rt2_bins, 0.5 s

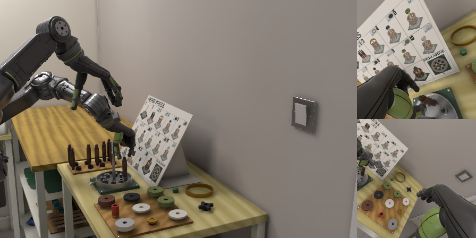R 322 -331 370, 0 0 -100, 100 0 0, 96, tips 15 -12 123, 21 106 124, 4 106 125, -13 107 122, -28 104 102. L 524 -61 109, -1 0 -100, -99 -16 1, 16, tips 15 -24 124, 15 -67 126, 6 -45 64, -10 -42 57, -22 -41 53. Base. Camera -75 -1425 614, 50 83 -24, 86 -52 0

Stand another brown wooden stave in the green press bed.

0 128 128 128 128 128 128 0 128 128 128 128 128 128 128 128 128 128 128 128 128 128 128 131 148 184 128 128 107 205 128 125 128 128 130 128 128 129 132 128 129 132 128 129 131 128 128 128
